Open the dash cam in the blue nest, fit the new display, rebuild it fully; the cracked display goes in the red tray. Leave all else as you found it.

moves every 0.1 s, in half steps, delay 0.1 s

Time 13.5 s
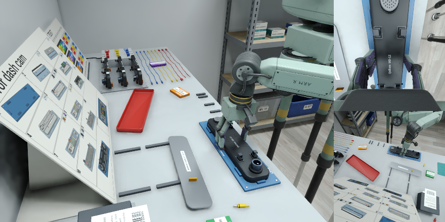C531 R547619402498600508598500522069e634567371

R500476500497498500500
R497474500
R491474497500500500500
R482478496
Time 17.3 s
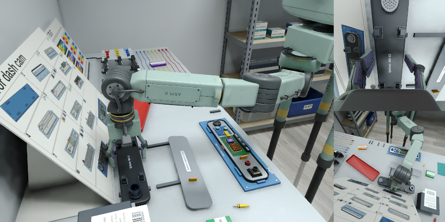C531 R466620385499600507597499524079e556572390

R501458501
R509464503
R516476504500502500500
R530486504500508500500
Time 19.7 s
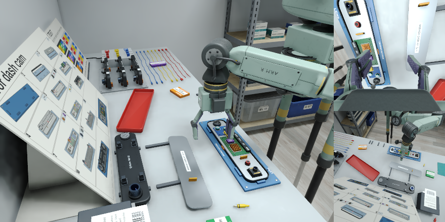C531 R530610396502600495400502492092e612566369

R569500512506606497503e571508502
R567502512504606499500e569504506
R560502510504602499500e564502509
R552506509506600497500e555504509
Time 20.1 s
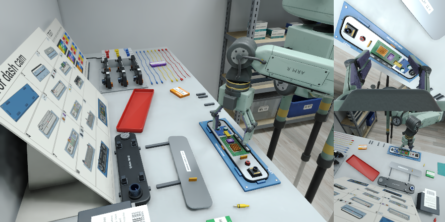C531 R546610399499600497430501571095e628567370

R545510508506592497500e541520504
R537520508501558499500
R530528507
R517520503
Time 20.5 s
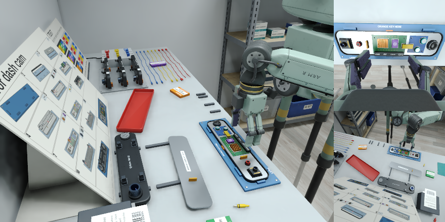C531 R555613401499600500476500597095e638571371

hold
R500500500501500499500
hold
hold
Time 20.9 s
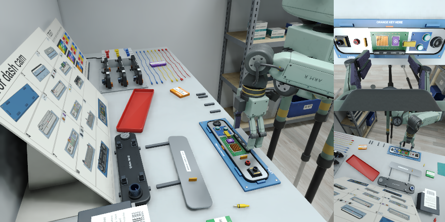C531 R556615401500600500476500597095e640572371

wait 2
R500512500
R497522500
R497524500
R500520500
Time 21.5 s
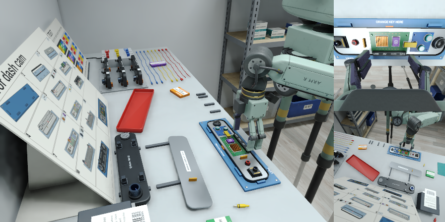C531 R556617401500600500476500597095e639574370

R500512500
R500504500
hold
R500500500500500500486
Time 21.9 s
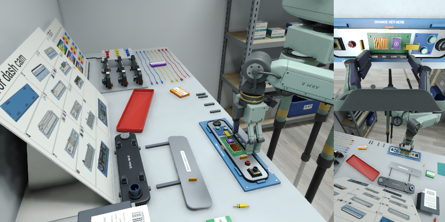C531 R556620401500600500476500597095e639575370

hold
hold
hold
hold
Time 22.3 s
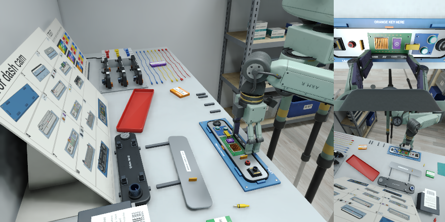C531 R556620401500600500476500597088e639575370

hold
R500500500500500500492
hold
hold
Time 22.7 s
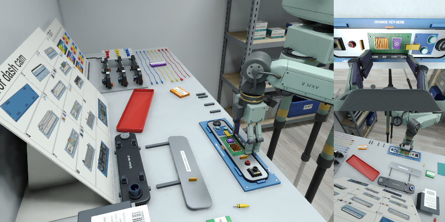C531 R556620401500600500476500597087e639575370

hold
hold
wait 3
R501488499
R500474500
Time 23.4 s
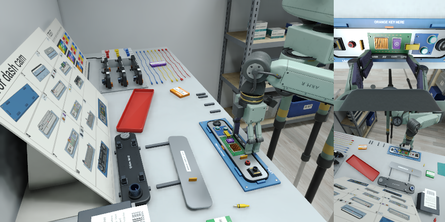C531 R556620401500600500476500597087e639575370

R497472509
R492478517
R481484537
R470490557
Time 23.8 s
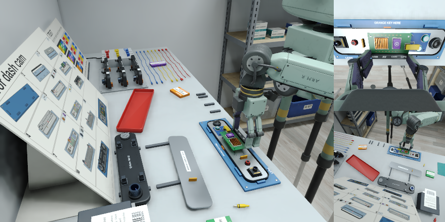C531 R555615403500600500476500597087e638572370

R460496578e426460498
R455498593e412456501
R451498600e401456507
R449500601e393464513
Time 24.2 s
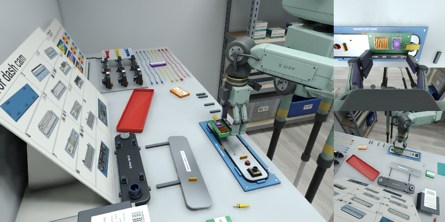C531 R547613418501600499476501597087e622564370

R451500600e381494510
R452500598e380500518
R451502600e375504529
R451506597e379508536
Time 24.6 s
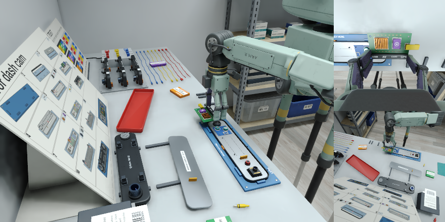C531 R537613440501600500476500597087e597560373

R456520586e397510537
R464536568
R481538537
R495534511
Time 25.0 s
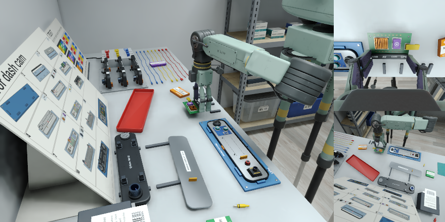C531 R528617458501600500476501597087e575561381

R501528499
R501522499
R499512499
hold
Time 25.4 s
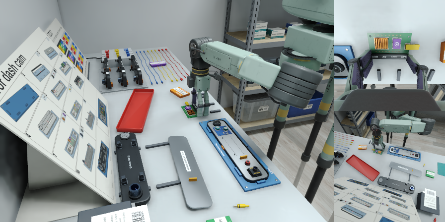C531 R527623460500600500476500597087e573563381

hold
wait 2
R500504500500500500510
R500504500500500500509
hold
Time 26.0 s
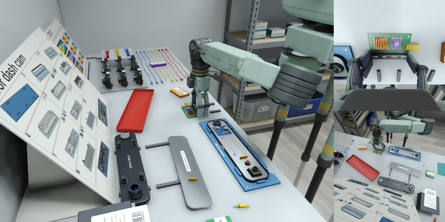C531 R527624460500600500476500597089e572563381

hold
R499492499
R499480499
R500468500
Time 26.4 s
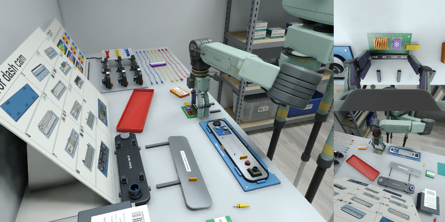C531 R527624459500600500476500597096e572563381

R500462500
R501466496
R504472487
R508480472500498500500
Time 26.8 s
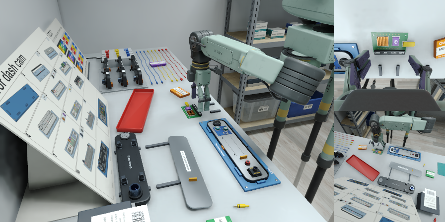C531 R527617459500600500476500597096e574560382

R516488449
R523494425500498500497
R528498405500496500500
R532498395499494499500e603524457
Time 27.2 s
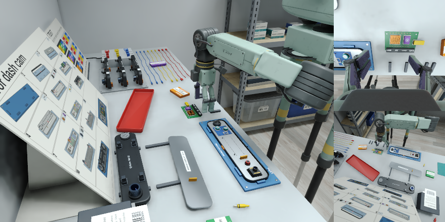C531 R529614451500600500475500597096e583562376

R534500391499494499500
R532500395499496499500
R532500392499496499500e603512486
R529500395499494499497e600492497
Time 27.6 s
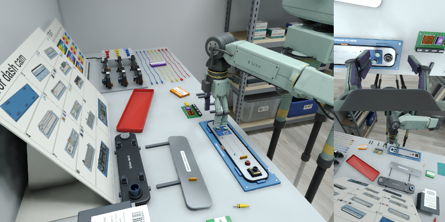C531 R536613429500600500471500596093e605569369

R532502392497494500500e596500501
R528508408497496500500e572516500
R520514430e551512502
R512514456500498500500e534498505
